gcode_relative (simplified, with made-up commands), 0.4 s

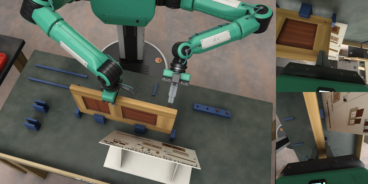R 635 29 253, 1 0 -100, 99 -16 1, 21. L 610 265 249, 81 -12 -58, 15 99 0, 0. Base. Camera 1112 184 1244, -47 -5 -88, -10 99 -1

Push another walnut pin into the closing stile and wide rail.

T1 G91 G1 X0.0 Y0.0 Z0.0 A0.0 B0.0 C0.0 S0.3
T2 G91 G1 X0.0 Y-0.7 Z-1.3 A-1.2 B-7.0 C-0.4 S5.0
